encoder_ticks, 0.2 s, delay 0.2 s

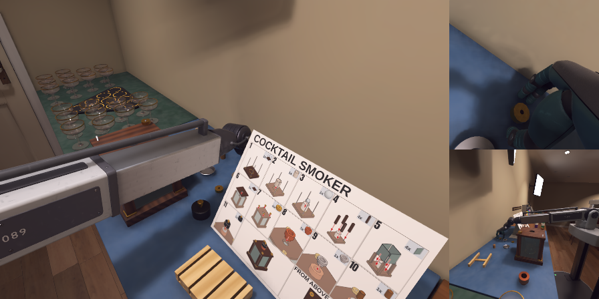R joints 6 80 247 -12 -44 20, 872 -97 876, 1 0 -100, 94 -34 1, 44, tips 15 18 122, 24 77 123, 6 77 123, -9 31 78, -18 32 70. Torso joints 706. Base. Camera 251 -439 1457, 65 52 -56, 61 -79 -2
2116,2954,247,1912,1550,2276,44,15,18,122,24,77,123,6,77,123,-9,31,78,-18,32,70,706,0,0,2048

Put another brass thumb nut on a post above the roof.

2116,2954,247,1912,1550,2276,29,15,25,122,24,66,123,6,68,123,-9,31,78,-18,32,71,706,0,0,2048
